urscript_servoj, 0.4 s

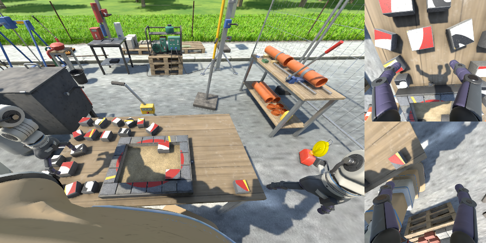R joints 107 46 -119 126 -70 0 -95, 307 -296 1007, 0 0 -100, -14 -99 0, 126, tips 0 -74 146, 0 74 147. L joints 78 100 -111 83 -58 6 -85, 146 661 915, 0 0 -100, 94 35 0, 106, tips 0 61 146, 0 -61 147. Torso joints 615. Base. Camera 89 30 1485, 64 24 -73, 35 -94 0
servoj([1.8725, 0.8067, -2.0699, 2.2019, -1.2223, 0.0020, -1.6567]) # right
rq_move(0) # right
set_thumb([0.000, -0.074, 0.146]) # right
set_index([0.000, 0.074, 0.147]) # right
servoj([1.3614, 1.7427, -1.9297, 1.4523, -1.0093, 0.1021, -1.4843]) # left
rq_move(41) # left
set_thumb([0.000, 0.061, 0.146]) # left
set_index([0.000, -0.061, 0.147]) # left
set_torso([0.615])
set_base([0.000, 0.000, 0.0000])

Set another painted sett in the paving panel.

servoj([1.8724, 0.8077, -2.0704, 2.2010, -1.2224, 0.0018, -1.6586]) # right
servoj([1.2944, 1.6822, -2.0703, 1.2341, -0.8284, 0.2630, -1.4458]) # left
rq_move(40) # left
set_base([0.000, 0.000, -0.0003])
